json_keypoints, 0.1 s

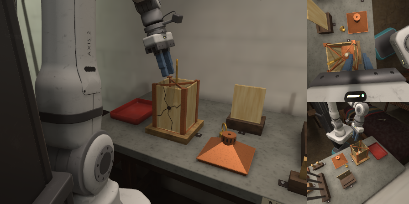R 448 -142 967, -13 -30 -95, -91 42 0, 29. Camera -267 -188 1137, 92 12 -36, 13 -99 -1
{"arm": {"points": [463.5, -105.8, 1080.0, 469.9, -151.9, 966.7, 425.2, -131.2, 966.5]}}

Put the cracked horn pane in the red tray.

{"arm": {"points": [480.9, -99.8, 1078.6, 486.8, -147.5, 965.9, 441.9, -127.3, 965.7]}}
